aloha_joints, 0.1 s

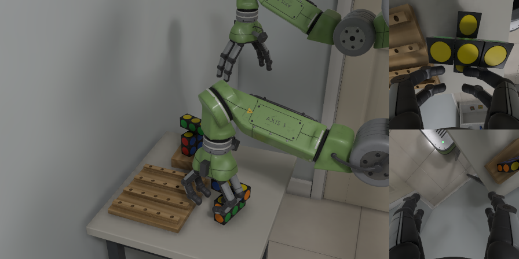R joints 9 -25 85 55 117 152 58, 459 -260 967, 0 0 -100, 65 76 0, 126, tips 18 -74 147, 18 74 147, -18 74 147, -18 -74 147. L joints -4 -32 57 79 40 -125 32, 411 191 836, 6 7 -100, -96 27 -4, 29, tips 19 21 127, 18 -23 131, -18 -22 130, -18 23 131. Torso joints 745. Base. Camera 156 949 1518, 31 -80 -52, -94 -34 -2
[-0.073, -0.565, 0.991, 1.378, 0.693, -2.178, 0.552, 0.23, 0.019, 0.021, 0.127, 0.018, -0.023, 0.131, -0.018, -0.022, 0.130, -0.018, 0.023, 0.131, 0.163, -0.444, 1.482, 0.959, 2.036, 2.651, 1.015, 1.00, 0.018, -0.074, 0.147, 0.018, 0.074, 0.147, -0.018, 0.074, 0.147, -0.018, -0.074, 0.147, 0.745, 0.000, 0.000, 0.000]

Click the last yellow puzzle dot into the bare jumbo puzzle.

[-0.082, -0.586, 1.018, 1.392, 0.697, -2.199, 0.578, 0.25, 0.019, 0.025, 0.135, 0.018, -0.023, 0.131, -0.018, -0.022, 0.130, -0.018, 0.022, 0.130, 0.163, -0.444, 1.486, 0.956, 2.033, 2.653, 1.013, 1.00, 0.018, -0.074, 0.147, 0.018, 0.074, 0.147, -0.018, 0.074, 0.147, -0.018, -0.074, 0.147, 0.744, 0.000, 0.000, 0.000]
